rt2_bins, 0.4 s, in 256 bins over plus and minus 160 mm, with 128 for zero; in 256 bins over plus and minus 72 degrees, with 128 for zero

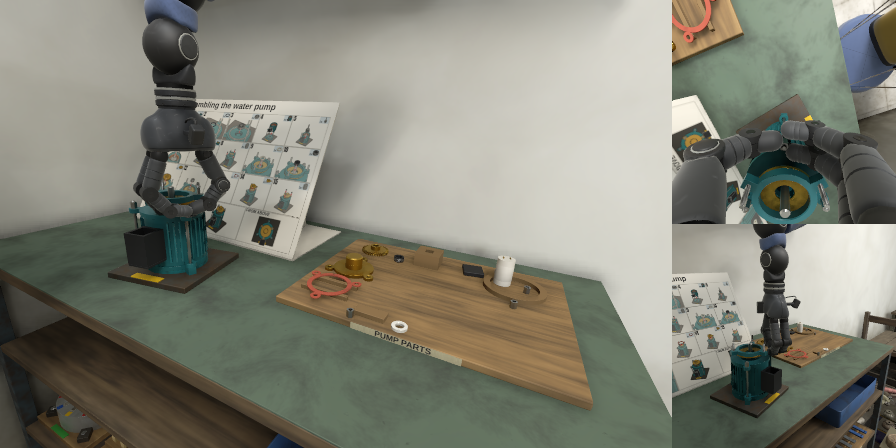R 635 -125 128, 0 0 -100, -78 62 0, 0, tips 0 -13 159, 15 6 157, -15 13 161. Base. Camera 141 -498 303, 93 20 -30, 22 -97 4

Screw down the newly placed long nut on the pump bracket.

0 127 129 130 128 128 115 245 128 120 132 128 132 129 128 137 131 128 128 128
